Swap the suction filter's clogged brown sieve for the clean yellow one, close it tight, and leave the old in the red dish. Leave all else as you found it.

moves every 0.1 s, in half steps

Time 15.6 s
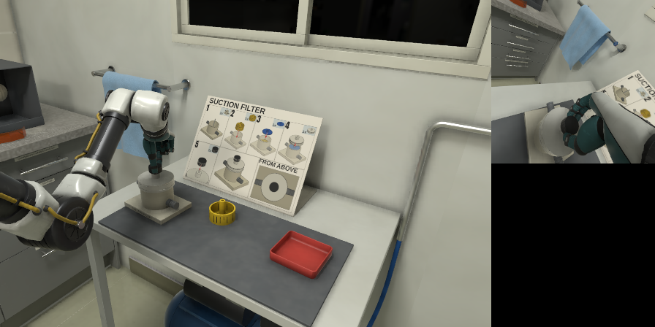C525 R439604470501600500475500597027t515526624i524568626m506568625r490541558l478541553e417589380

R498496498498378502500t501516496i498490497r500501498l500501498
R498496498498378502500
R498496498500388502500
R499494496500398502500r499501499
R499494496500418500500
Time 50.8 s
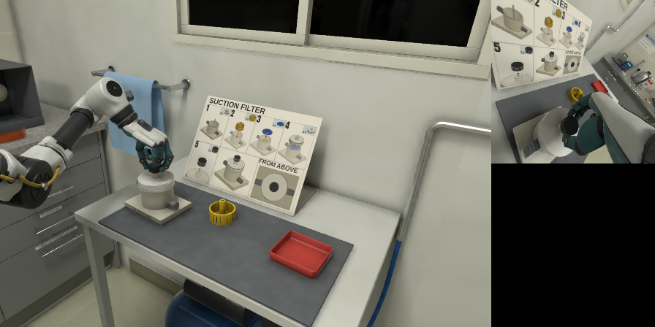C525 R439603469500600500600500499030t515524624i524570625m506569625r490541566l479539560e393578396

R496498497500414500500t500509498i499493499m500497499r500500498l500501498
R496498497502394500500t501514497i499491499m500495498r500500497l501500497
R496498497502390500500t501514497i499491498m500493498
R498496498502390500500t501514496i499489497m500492497r500500497l501500497
R498496498500390500500t501514496r500500497
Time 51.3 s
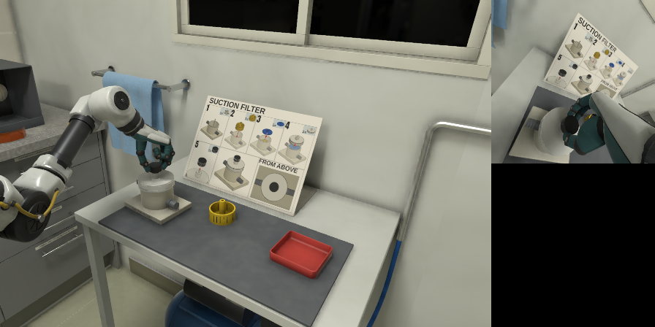C525 R439603469500600500569500572027t515526624i524569626m506568625r491540563l480539557e397589384

R496494497500388500500l500500498
R496492497500388500500r499500497l500500498
R496492497500388500500
R496490497500390502500r500500497l500501498
R497490495500390502500
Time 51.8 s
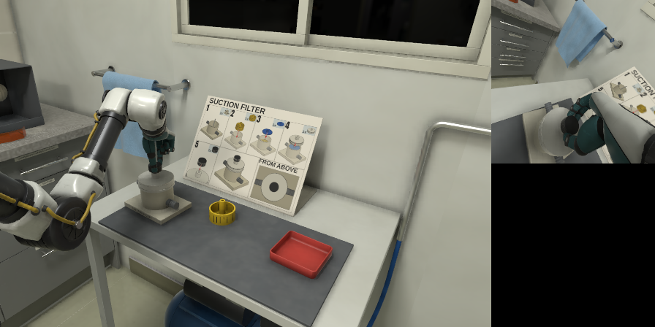C525 R439603470501600499482501598027t514526624i524569625m506568625r490540559l479540553e418588381

R497490495500390502500
R497490495500390502500t503515497r500501498l500501499
R499490496500396502500
R499492496499430504500
R499494496500470502500t505515496r499501499l500501499
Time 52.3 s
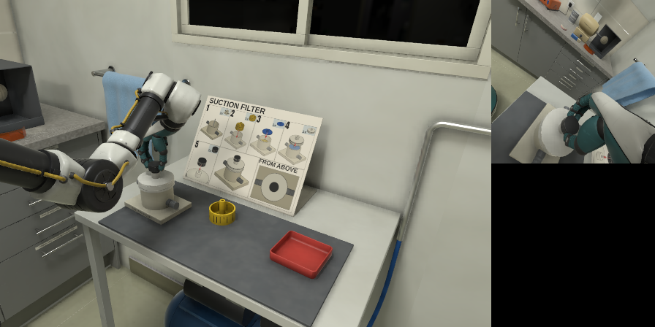C525 R439602470500600500414500552027t514526624i524568625m506568625r490541557l478541552e429574391

hold
R497496495500500500500
Rm500493498r500502499
R499486496
R499470496
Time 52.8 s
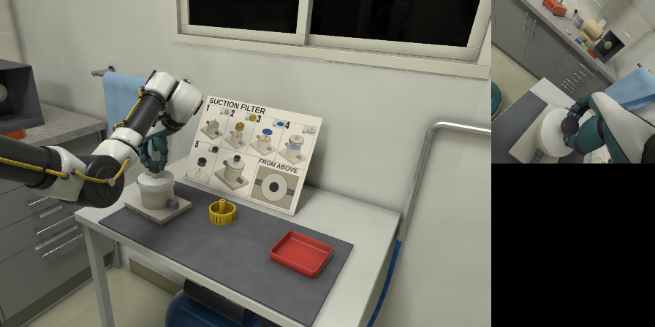C525 R439602470500600500413500549027t514526624i524568625m506568625r490543556l478542551e429574392

R495456479500506500500
R491456450500514500500t503513497i498491498m500495499
R488478424498518500500t502510497i498492498m500497499
R487510407498520500500t502512497m500496499
R485542407498520500500t502514497i499490498m500495498
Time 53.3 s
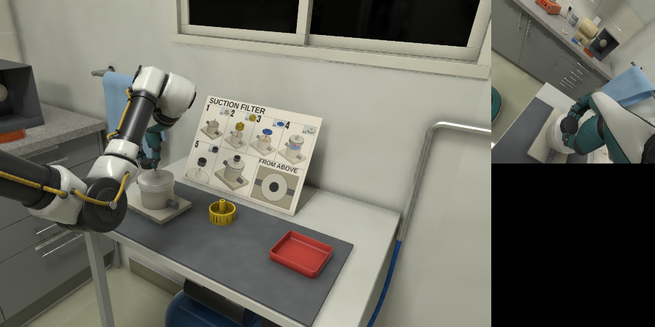C525 R438596457500600500418500558028t516525624i523569625m506567625r490543555l478542551e433582379

R486564415500520502500t502516496m500494498
R486578429500518502500t501516496
R488588444500518500500
R492594458498518500500t501510498i499492498m500497499
R494598471500520500500
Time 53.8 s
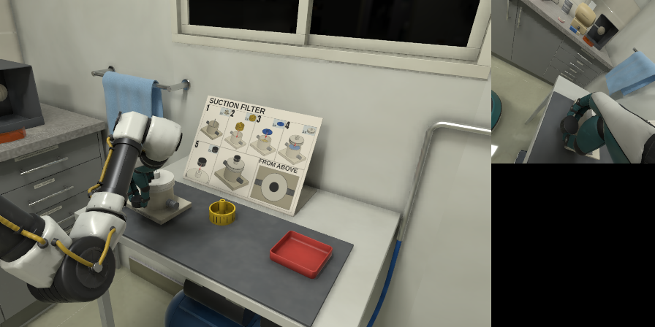C525 R435616440500600500429500570027t516526624i524569626m506567625r490543555l478542551e434594354

R494590483500516500500
R495572491500512500500
R498550498t502512497i498492498m500496499
R498532500t502513497i498491498
R498518500
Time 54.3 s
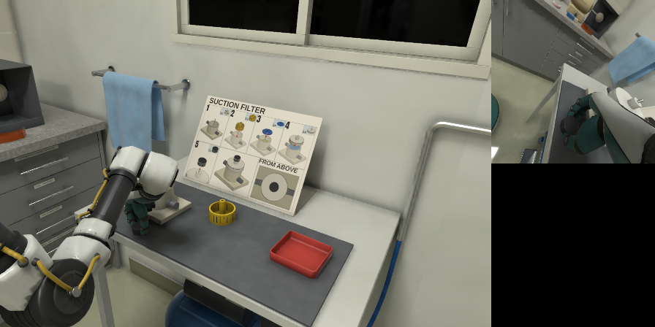C525 R435633438500600500435500576027t516525624i524568626m506567625r490543555l478542551e429598348

Rt501510498i499492498m500497499
hold
hold
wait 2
R500498500
hold
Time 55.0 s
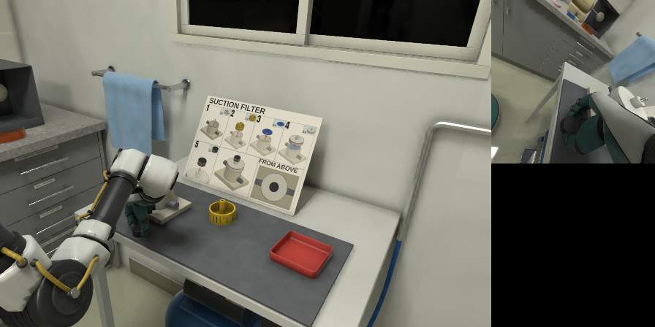C525 R435634438500600500435500576028t516525624i524568626m506567625r490543555l478542551e429598348

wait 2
R498498500500502500500t501505499i499496499m500498499
R498498500500504500500t501500500i500499500m500499500
Rt500498500i500502500m500502500
R498494500500502500500t500496500i500504500m500505500
R498478500500502498500t500493500i500508500m500508500r500499502l500499501
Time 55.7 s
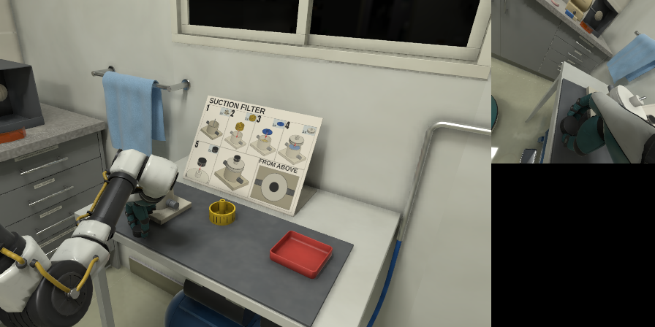C525 R435634438499600500437500577032t516523624i524570626m506569625r490543555l478542551e429598347

R498458502500504498500i500506500m500507500r500496504l501497503
R497432504500510500500t499497500m500504500r500499505l500499504
R499412508500516500500r500499503l500499503
R500398518500520500500r500500506l500501504
R502396531500524500500i500499500l501499504
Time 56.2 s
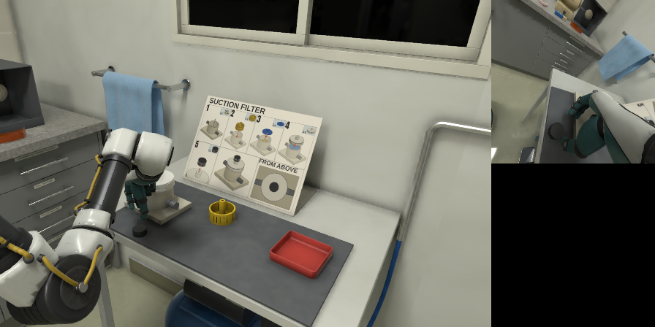C525 R435617440500600500445500583043t515518624i524576626m506576625r490541561l478540555e432596350

R504400547500524500500r500499505l501499504
R506408561500524500500r500500502
R508422576500524500500r500500501
R510438586500524500500
R510464590500522500500
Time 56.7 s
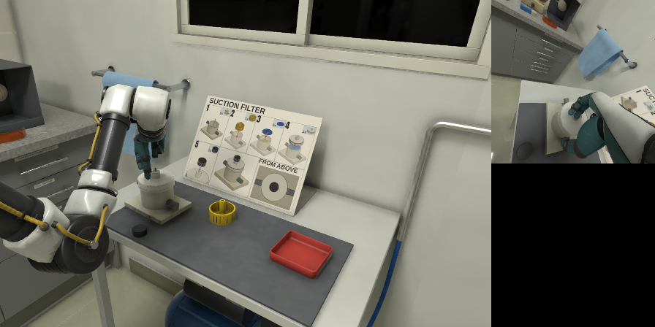C525 R438597456500600500463500593043t515518624i524575626m506576625r490540566l479539559e427590371

R508490586500520500500
R506514561500516498500
R502524531500512498500
R501520508
hold
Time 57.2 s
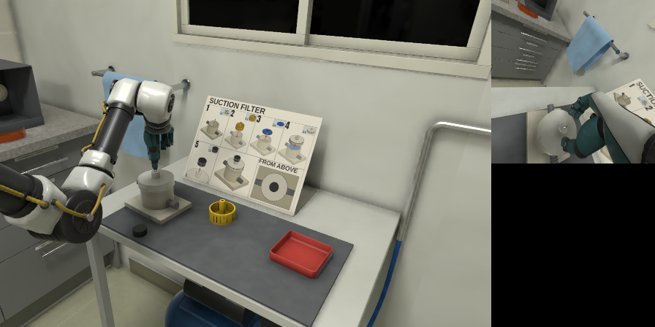C525 R439599469499600499475500597043t515518624i524575626m506576625r490540566l479539559e421586382

hold
hold
R496498499
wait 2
R496496497
hold
